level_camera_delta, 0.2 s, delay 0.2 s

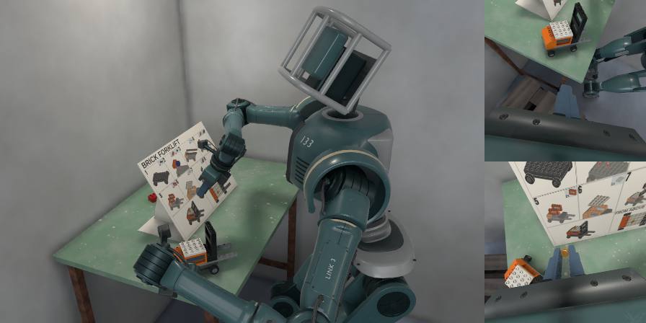R -142 629 1118, -49 85 21, 40 0 92, 15. L -155 645 727, 10 77 63, 99 0 -15, 0. Base. Camera 802, -1 43 90, 100 3 0

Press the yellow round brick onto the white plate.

R487505395498500495485 L500501500500500500500 B500500500
